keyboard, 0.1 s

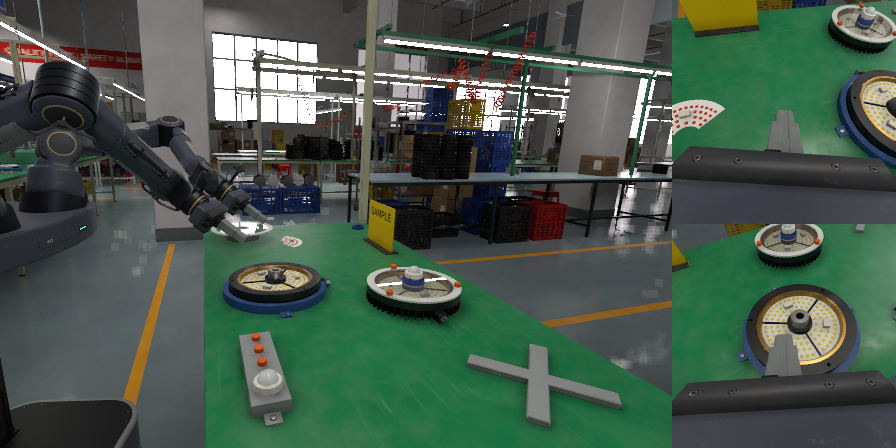R -233 257 936, 82 58 -6, -7 -1 -100, 0. L -221 259 1165, 82 57 -7, -7 -1 -100, 0. Base. Camera 385, 1 22 97, 100 -3 0

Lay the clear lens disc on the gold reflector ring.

R> a8 w20 q1 L> a12 w20 q1
